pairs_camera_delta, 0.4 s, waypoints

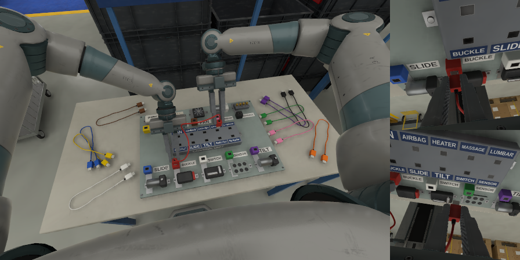R 89 -38 598, 11 92 37, 98 -16 10, 19. L -82 110 623, 11 94 34, 98 -15 11, 19. Base. Head -11 57. Camera 644, 0 -54 -84

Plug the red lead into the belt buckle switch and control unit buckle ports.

R: position x=+0 y=+0 z=+0 grip=-19 | L: position x=+0 y=+8 z=+11 rotation rx=+0.3 ry=+0.0 rz=-0.1 grip=-19 | base forward=+0 left=+0 turn_left=+0.0
